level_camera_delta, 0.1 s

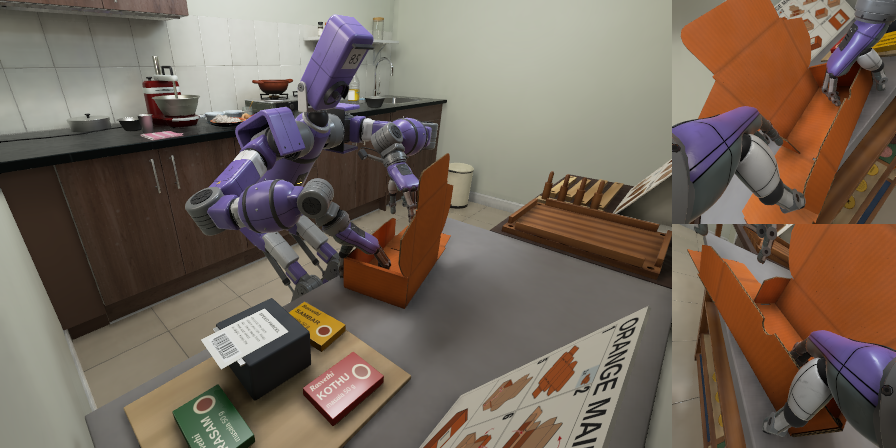R 60 460 698, -1 100 -1, 100 1 -3, 73, tips 15 3 125, 21 91 125, 4 90 125, -12 91 122. L 182 384 877, 4 100 -8, -41 9 91, 49, tips 15 -3 124, 15 -91 125, 6 -44 75, -10 -40 66. Base. Camera 1238, 0 43 90, 100 0 0

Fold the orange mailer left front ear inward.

R495519500502500507502t500500500i500499500m498506504r500500500 L488530496496513499501t500501500i500499501m500500499r500501500
